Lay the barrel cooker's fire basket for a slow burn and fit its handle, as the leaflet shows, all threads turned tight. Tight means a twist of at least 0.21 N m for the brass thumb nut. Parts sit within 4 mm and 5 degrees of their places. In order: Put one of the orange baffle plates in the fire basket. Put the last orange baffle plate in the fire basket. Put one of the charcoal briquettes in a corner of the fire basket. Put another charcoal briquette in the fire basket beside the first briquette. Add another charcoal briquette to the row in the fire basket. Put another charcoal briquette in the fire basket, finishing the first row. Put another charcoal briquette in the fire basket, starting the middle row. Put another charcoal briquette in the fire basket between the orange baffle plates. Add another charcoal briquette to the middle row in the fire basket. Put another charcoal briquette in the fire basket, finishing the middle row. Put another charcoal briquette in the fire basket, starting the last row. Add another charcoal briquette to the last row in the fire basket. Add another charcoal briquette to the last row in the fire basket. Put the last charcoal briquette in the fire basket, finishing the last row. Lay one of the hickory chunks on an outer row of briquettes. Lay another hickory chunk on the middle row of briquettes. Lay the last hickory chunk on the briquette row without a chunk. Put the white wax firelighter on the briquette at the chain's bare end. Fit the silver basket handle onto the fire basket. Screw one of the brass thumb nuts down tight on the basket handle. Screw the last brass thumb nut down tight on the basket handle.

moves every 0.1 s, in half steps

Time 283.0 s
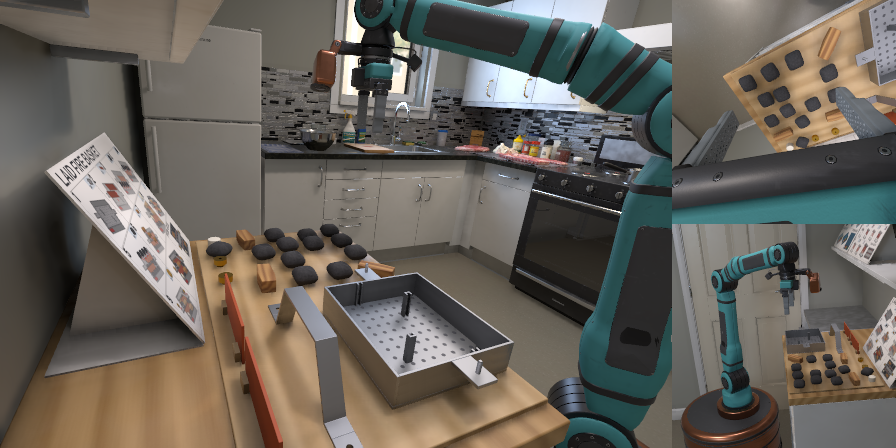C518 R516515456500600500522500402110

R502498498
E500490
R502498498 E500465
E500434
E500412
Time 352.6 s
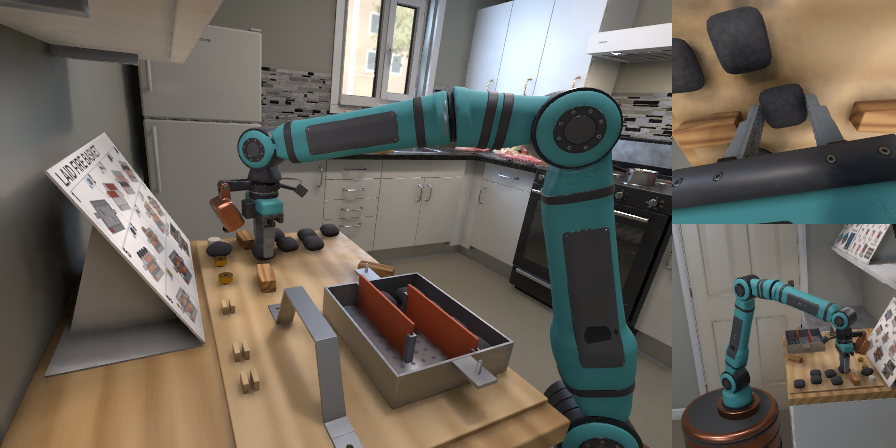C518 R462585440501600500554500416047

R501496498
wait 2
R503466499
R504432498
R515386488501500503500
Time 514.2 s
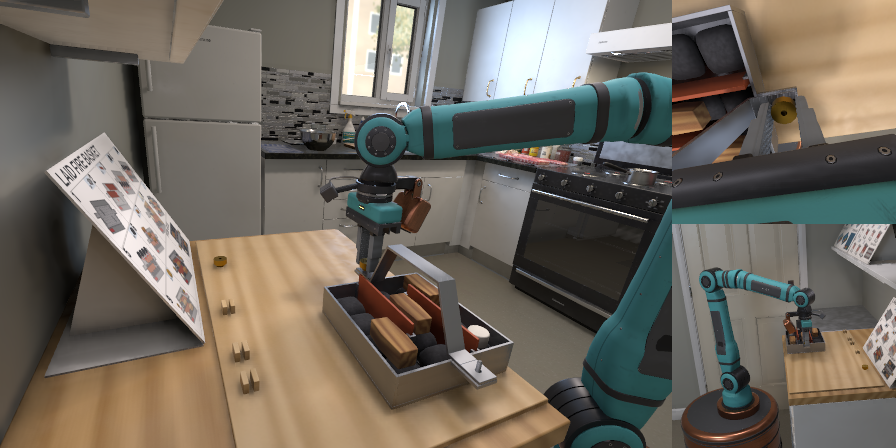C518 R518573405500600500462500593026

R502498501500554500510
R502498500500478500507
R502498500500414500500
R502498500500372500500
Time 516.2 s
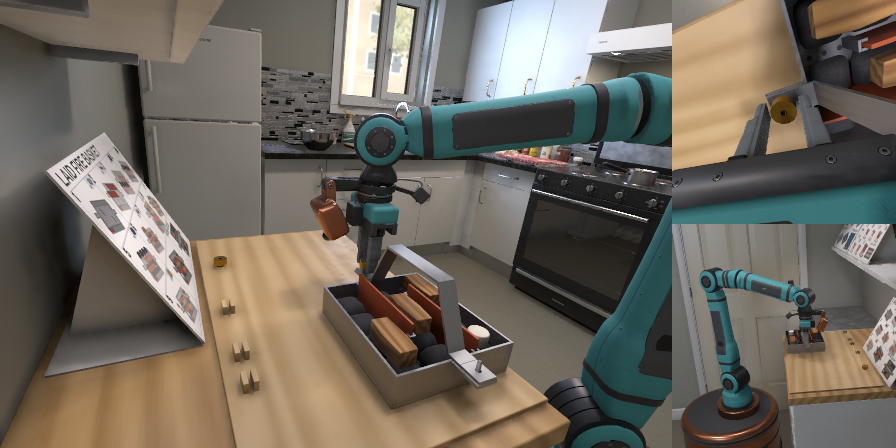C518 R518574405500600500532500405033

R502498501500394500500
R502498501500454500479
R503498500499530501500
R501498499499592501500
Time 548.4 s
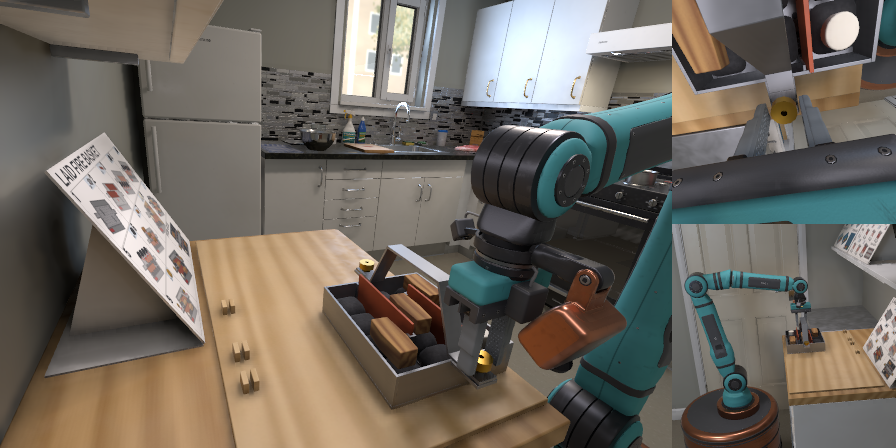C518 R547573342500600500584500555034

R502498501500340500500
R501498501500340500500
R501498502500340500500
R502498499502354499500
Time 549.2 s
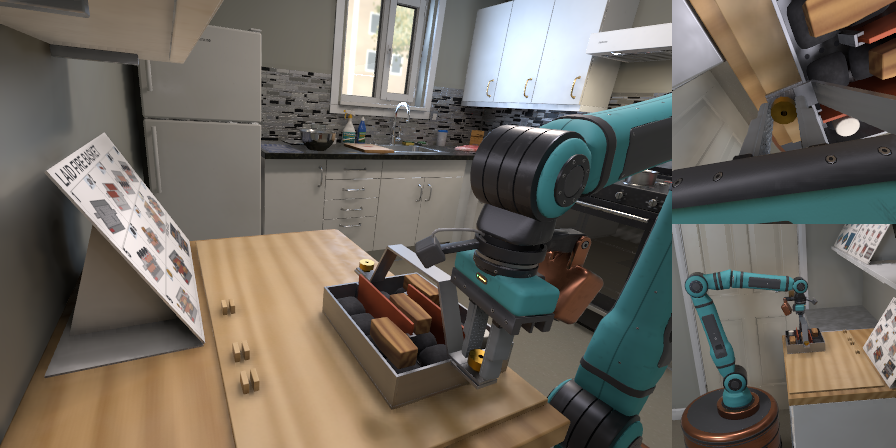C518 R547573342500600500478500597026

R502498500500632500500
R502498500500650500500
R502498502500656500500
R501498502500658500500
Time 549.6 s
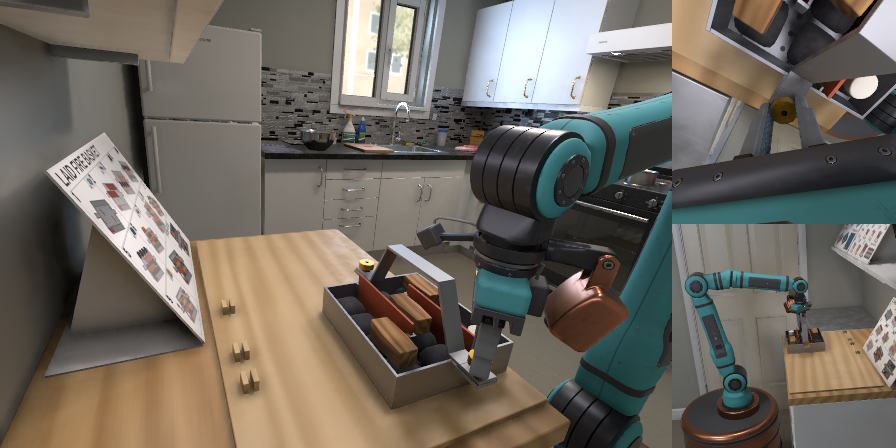C518 R547573342500600500546500589026

R501498502500660500500
R501498502500660500500
R502498501499660502500
R502498501499660502500
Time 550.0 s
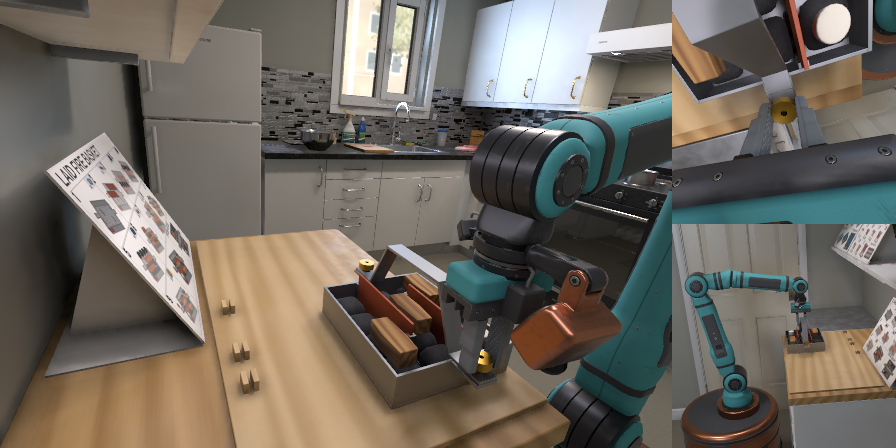C518 R547573342500600500593500536026

R502498501499660502500
R502498500500660500500
R500498500500660500500
R501498502500660500500
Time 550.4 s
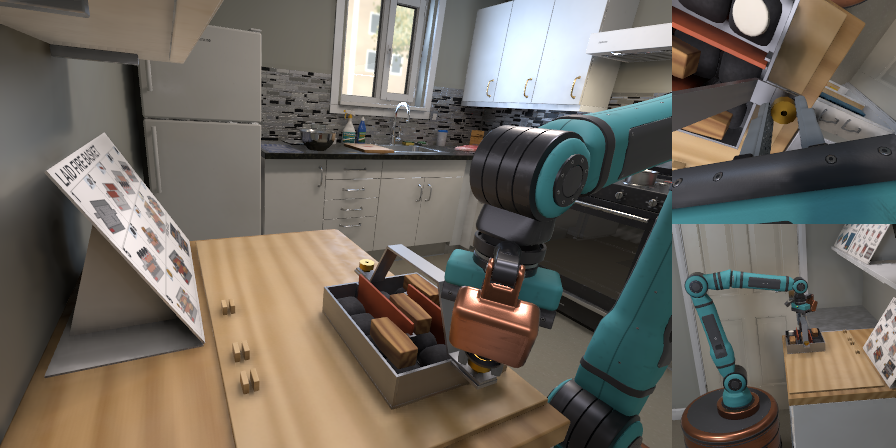C518 R547573342500600500584500446026

R501498502501660502500
R501498501501660501500
R502498501502660501500
R502498501500660500500
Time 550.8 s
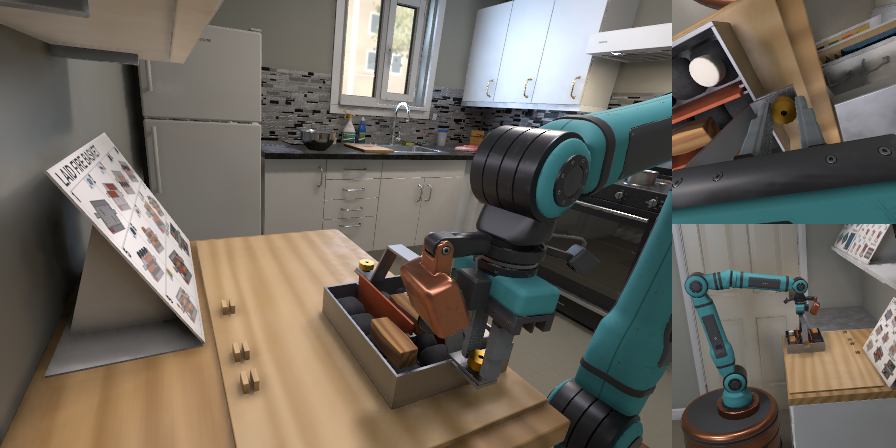C518 R547573342500600500517500401026

R502498500500644500500
R502498502500602500500
R502498501500540500510
R501498502500464500508
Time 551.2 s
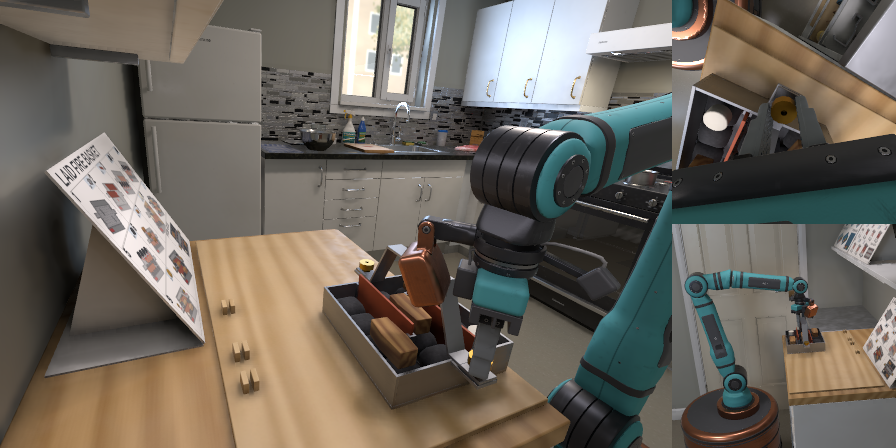C518 R547573342500600500459500409027

R501498502500404500500
R500498500500366500500
R502498499500348500500
R502498500500342500500
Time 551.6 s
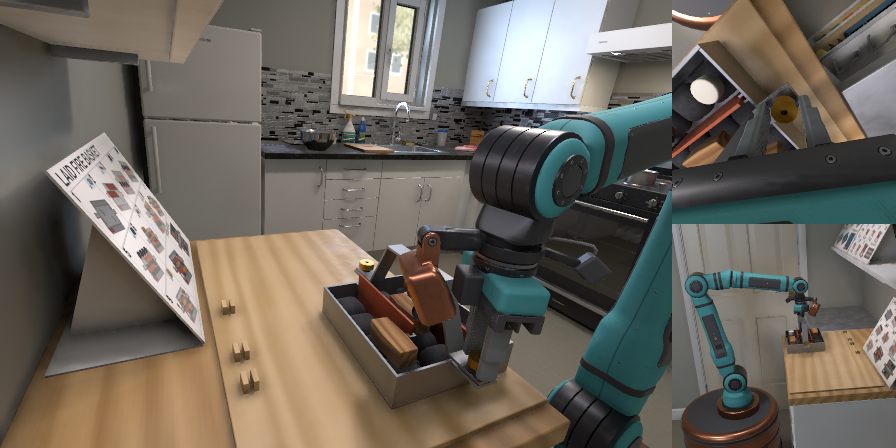C518 R547573342500600500501500400033

R502498500500340500500
R502498501500340500500
R502498501500340500500
R501498501500340500500
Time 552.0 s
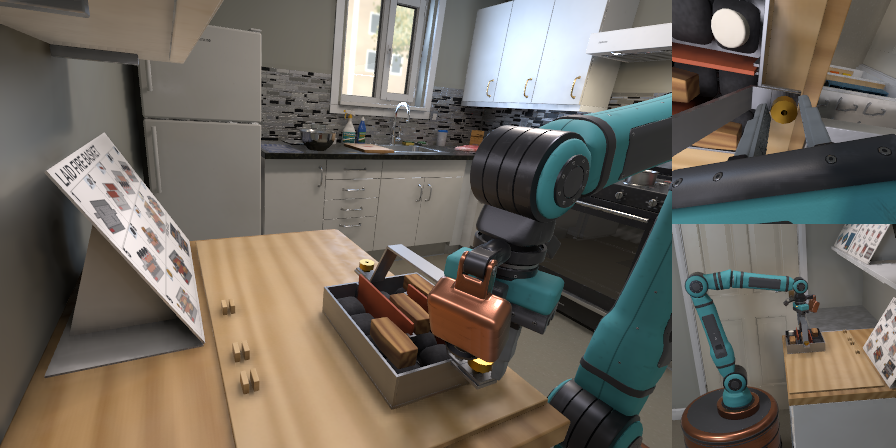C518 R547573342500600500581500441033

R501498502500340500500
R503498501500340500500
R502498502500340500500
R502498500500340500500
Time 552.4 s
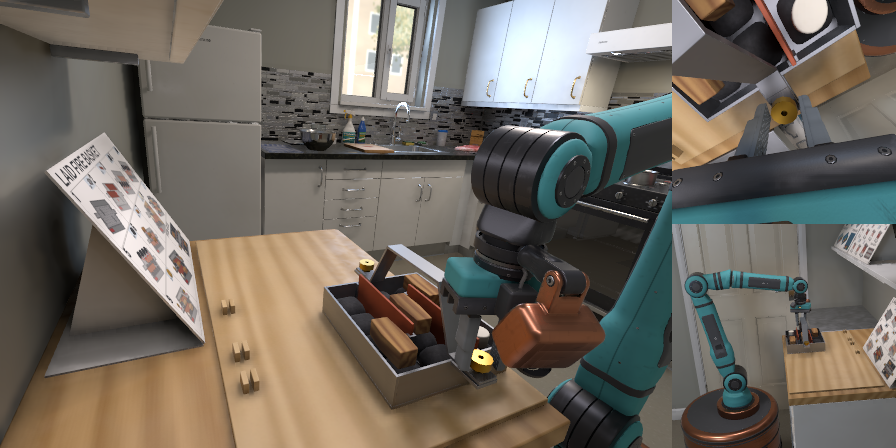C518 R547573342500600500598500520033

R502498500500340500500
R502498501500340500500
R502498501501340498500
R501498501501340499500
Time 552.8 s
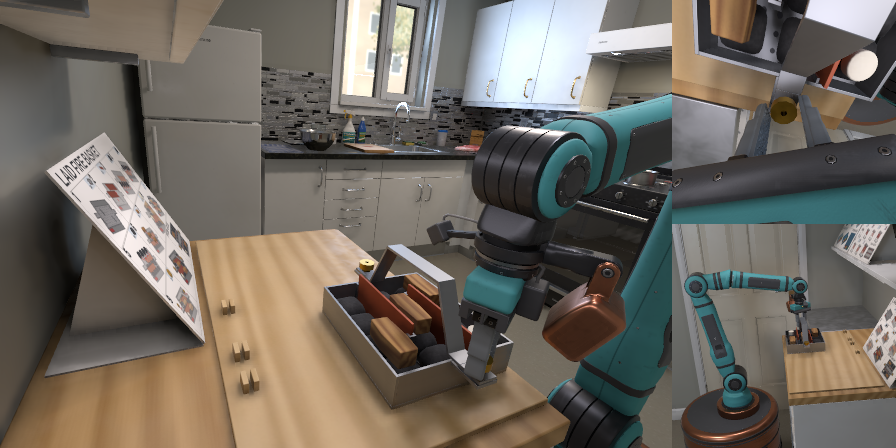C518 R547573342499600500560500580033

R500498500502340499500
R500498500500362500500
R502498500500404500500
hold
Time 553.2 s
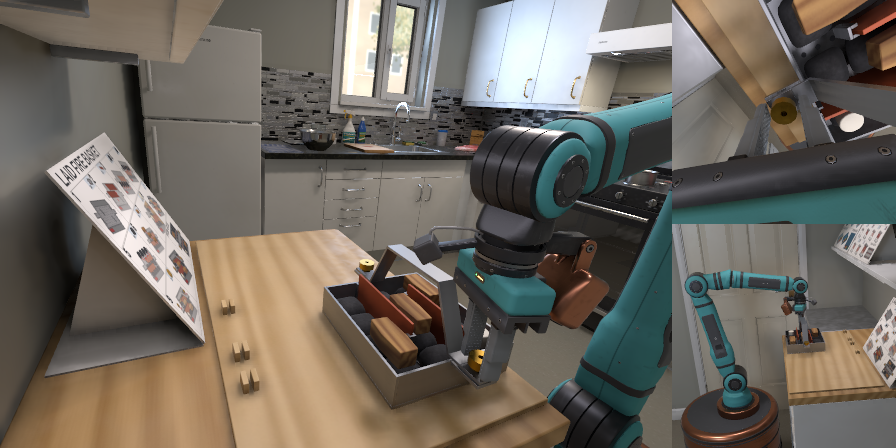C518 R547573342500600500479500598033

hold
hold
hold
hold
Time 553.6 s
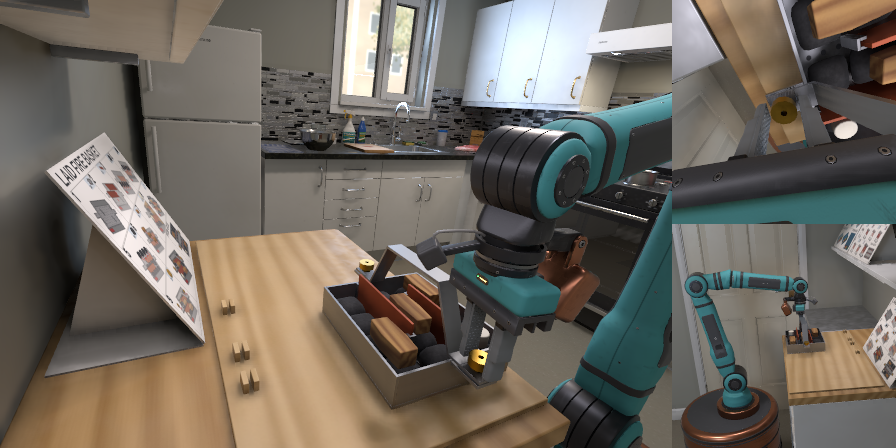C518 R547573342500600500470500595033

R502498501500546500479
R502498501500592500500
R502498501500634500500
R502498500500650500500
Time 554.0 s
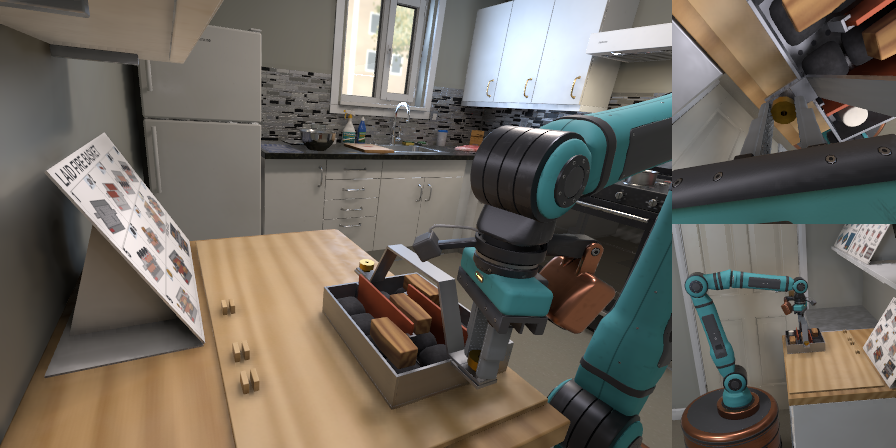C518 R547573342500600500504500600025

R502498502500658500500
R500498502500660500500
R501498502500660500500
R501498502500660500500
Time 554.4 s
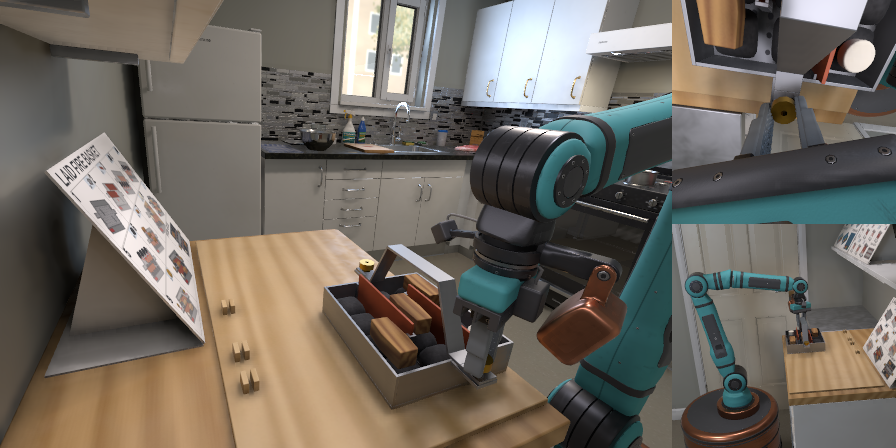C518 R547573342500600500569500573025

R502498501500660500500
R502498501499660502500
R502498501499660502500
R502498500500660500500
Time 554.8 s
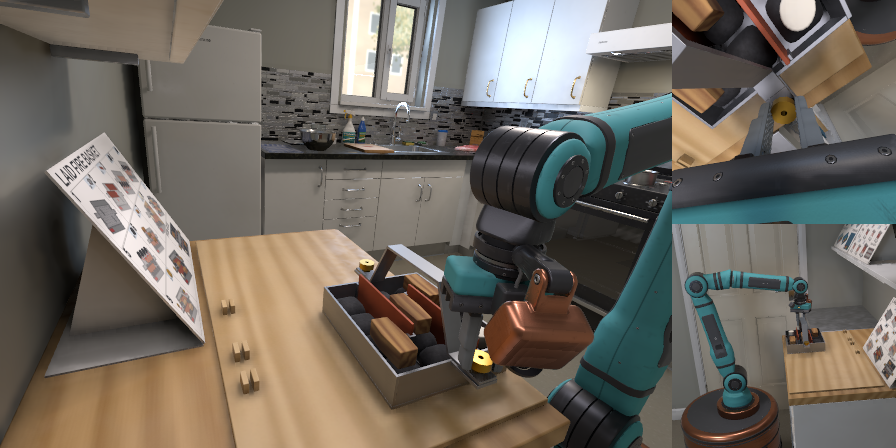C518 R547573342500600500599500488025

R500498500500660500500
R501498502500660500500
R501498502500660500500
R501498501500660500500
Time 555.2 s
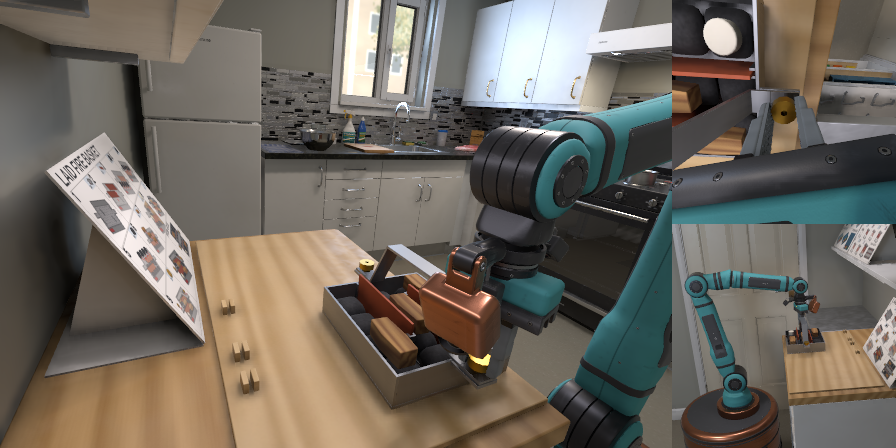C518 R547573342500600500558500419025

R502498501500660500500
R502498501500660500500
R502498500500650500500
R500498500500610500500
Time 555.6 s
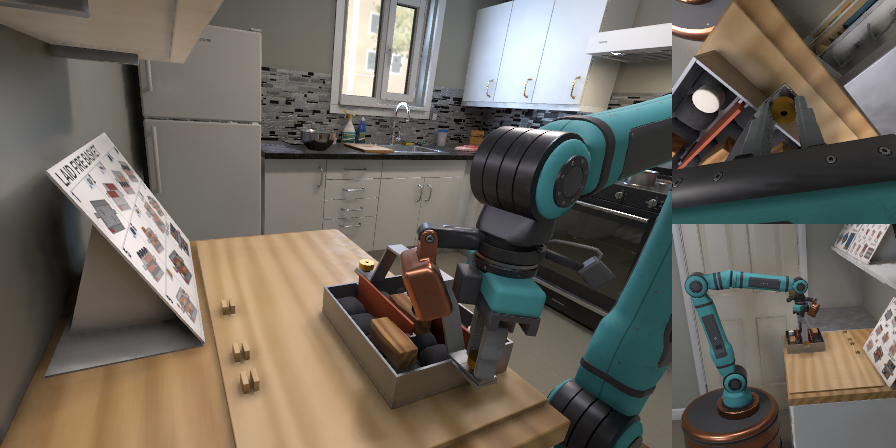C518 R547573342500600500490500401025

R500498502500554500510
R501498502500478500508
R501498502500414500500
R503498501500370500500
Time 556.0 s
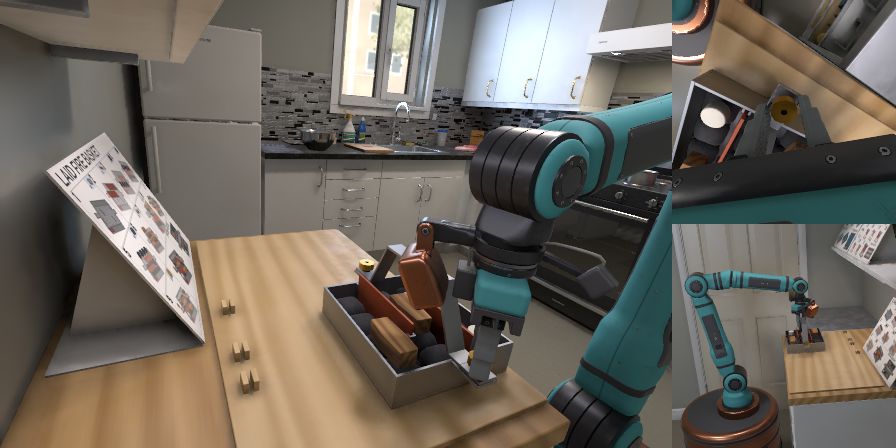C518 R547573342500600500464500407033

R502498499500350500500
R502498500500344500500
R502498500500342502500
R502498501499340502500
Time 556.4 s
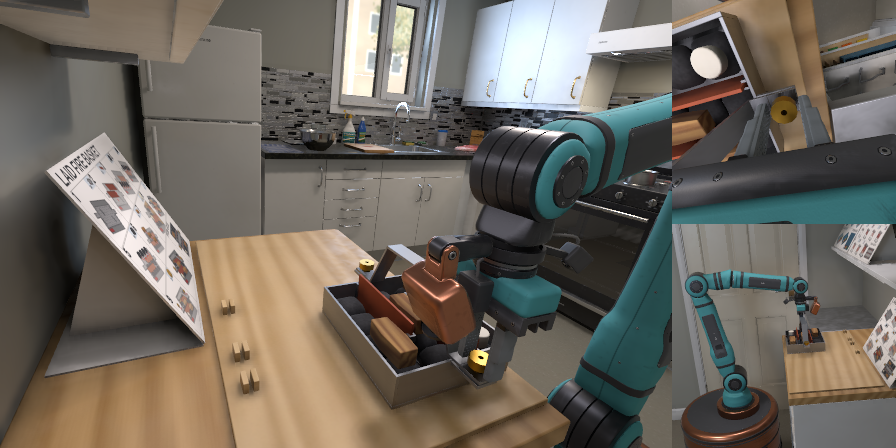C518 R547573342500600500537500407033

R502498501500340500500
R502498501500340500500
R501498502500340500500
R501498502500340500500
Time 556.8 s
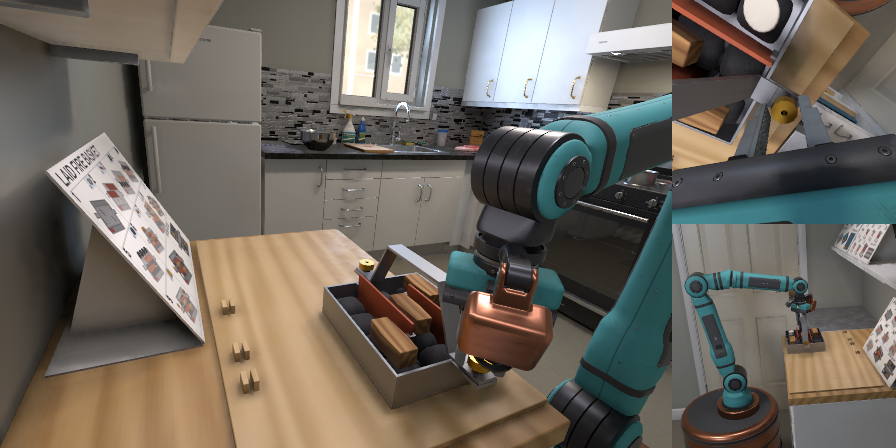C518 R547574342500600500597500475033

R502498501500340500500
R502498500500340500500
R502498500500340500500
R502498501500340500500
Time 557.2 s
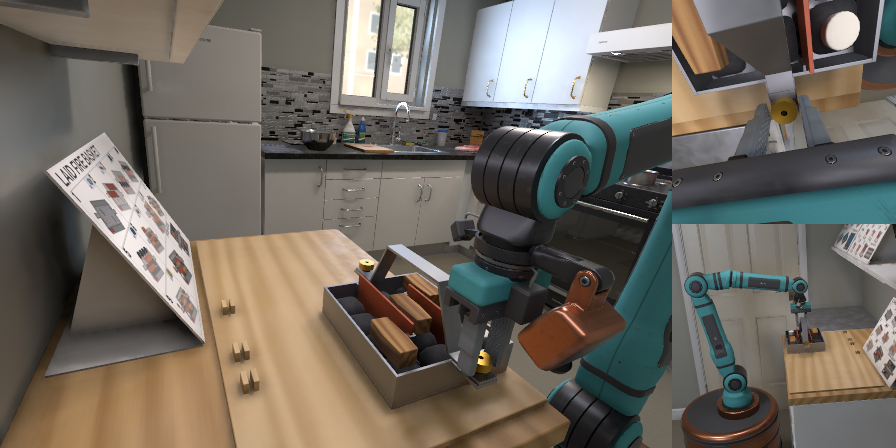C518 R547574342499600500589501546033

R502498501501340498500
R501498501501340499500
R501498502502340499500
R502498499500354500500
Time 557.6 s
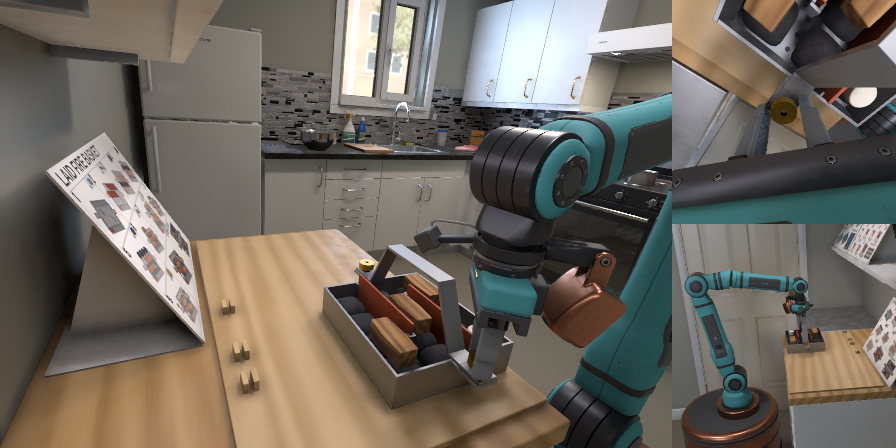C518 R547573342500600500526500596033

R502498500500396500500
R502498500500454500479
R502498500500530500500
R502498500500590500500
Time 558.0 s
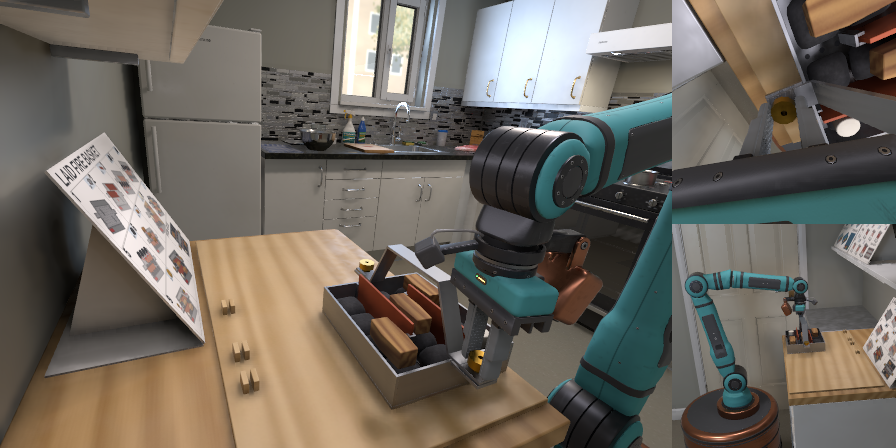C518 R547573342500600500475500597026

R502498500500632500500
R502498500500650500500
R502498502500658500500
R501498502500658500500
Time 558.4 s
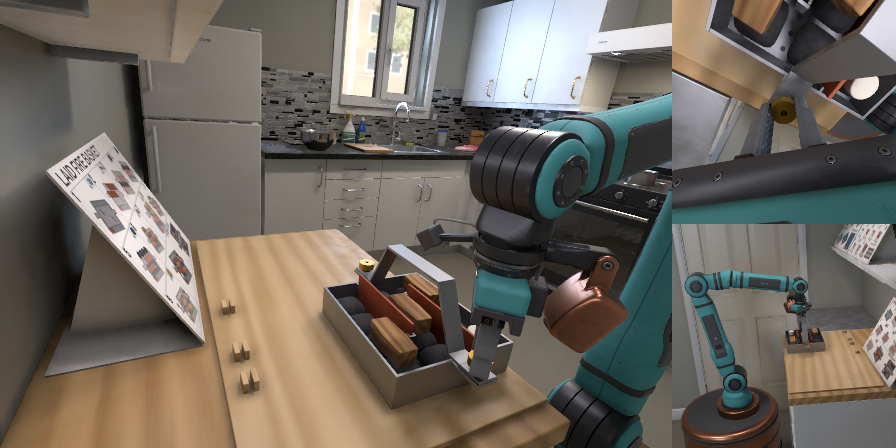C518 R547574342500600500547500588025

R501498502500660500500
R501498502500660500500
R502498501500660500500
R502498501500660500500
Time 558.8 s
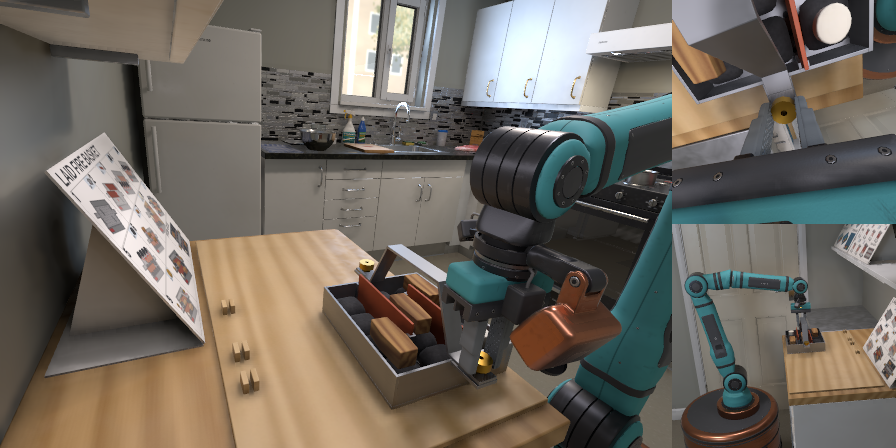C518 R547574342500600500594500535025

R502498501500660500500
R502498500500660500500
R500498500500660500500
R501498502500660500500
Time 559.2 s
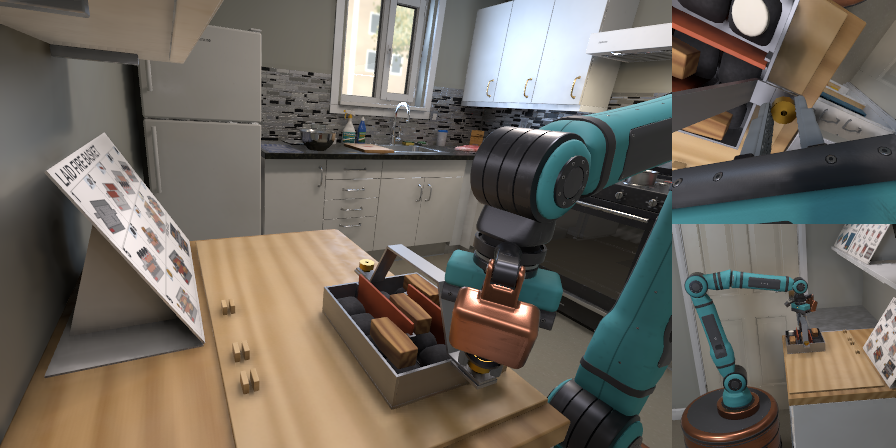C518 R547574342500600500584500446025

R501498502500660500500
R501498501500660500500
R502498501500660500500
R502498501500660500500
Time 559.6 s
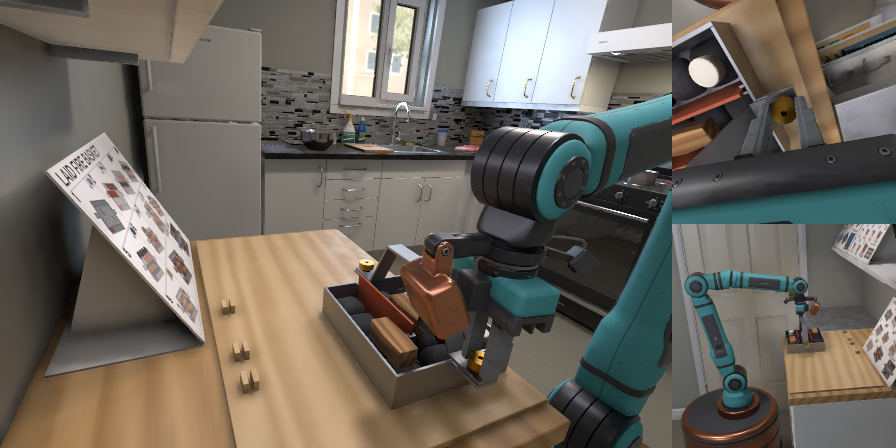C518 R547574342500600500517500401025

R502498500500644500500
R500498502500600500500
R500498502500540500510
R501498502500464500508
